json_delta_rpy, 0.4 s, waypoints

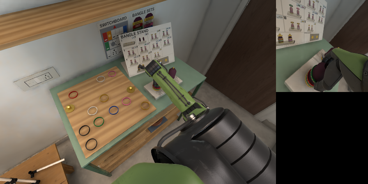R 471 -478 92, 0 -1 -100, 23 -97 1, 54, tips 15 10 125, 21 79 125, 4 78 126, -12 73 122. Base. Head -37 53. Camera 109 -45 707, 48 -36 -80, -60 -80 0

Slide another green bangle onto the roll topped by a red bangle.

{"arm": {"position": {"x": 0.7, "y": 0.0, "z": -21.7}, "rotation": {"roll": 0.0, "pitch": 0.0, "yaw": 3.4}, "grip": 0.42, "thumb": {"thumb_x": 0.0, "thumb_y": 2.0, "thumb_z": 0.0}, "index": {"index_x": 0.0, "index_y": -1.0, "index_z": 0.0}, "middle": {"middle_x": 0.0, "middle_y": -1.0, "middle_z": 0.0}, "ring": {"ring_x": 0.0, "ring_y": -0.1, "ring_z": 0.0}}}
